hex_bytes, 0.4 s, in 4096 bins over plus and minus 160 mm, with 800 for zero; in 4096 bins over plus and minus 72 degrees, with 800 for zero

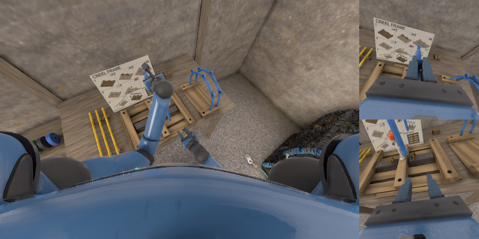R 16 760 300, -45 42 79, 87 0 50, 40. L -160 495 503, -44 46 77, 85 -5 52, 14. Base. Head 0 63. Camera 874, 0 89 45, 100 0 0

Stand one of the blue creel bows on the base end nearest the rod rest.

8008008008008008009307413838B07EB819851FFF800800800800800
